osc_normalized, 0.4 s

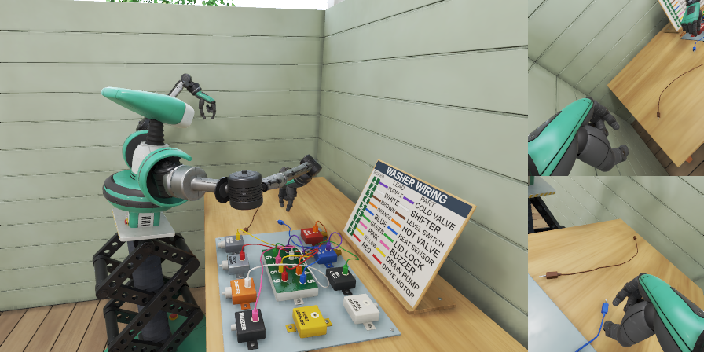R 481 -269 96, -12 0 -99, 5 100 0, 16, tips 15 26 124, 15 69 125, 7 44 74, -10 40 66, -21 39 60. L 423 386 379, 0 -1 -100, -85 52 0, 16, tips 15 -25 124, 16 -68 125, 7 -43 74, -10 -40 65, -21 -39 60. Base. Camera -155 -1183 594, 48 82 -32, 86 -51 0

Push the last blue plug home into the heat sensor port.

[-0.004, -0.003, 0.016, 0.055, 0.147, -0.610, 0.68, 0.000, 0.000, 0.000, 0.000, 0.000, 0.000, 0.000, 0.000, 0.000, 0.000, 0.000, 0.000, 0.000, 0.000, 0.000, 0.000, 0.000, 0.000, 0.000, 0.000, 0.000, 0.68, 0.000, 0.000, 0.000, 0.000, 0.000, 0.000, 0.000, 0.000, 0.000, 0.000, 0.000, 0.000, 0.000, 0.000, 0.000, 0.000, 0.000, 0.000]
